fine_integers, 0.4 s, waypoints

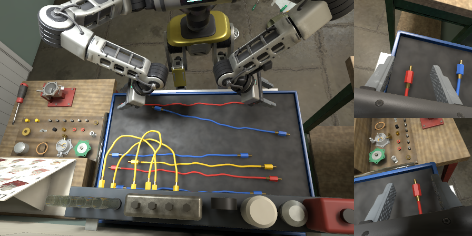R 359 -296 60, -6 -74 -67, -100 8 0, 60. L 399 209 62, 6 74 -67, 100 -8 -1, 60. Base. Camera 735 -30 748, -38 -10 -92, 4 99 -12
35901,-29590,5999,16492,-17825,7285,5951,39883,20859,6232,-18042,-16544,-8032,5953,0,0,0

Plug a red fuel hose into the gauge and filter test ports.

35880,-29900,1391,16484,-17828,7294,2151,39980,20258,1456,-17988,-16645,-8047,2053,25,-4,1
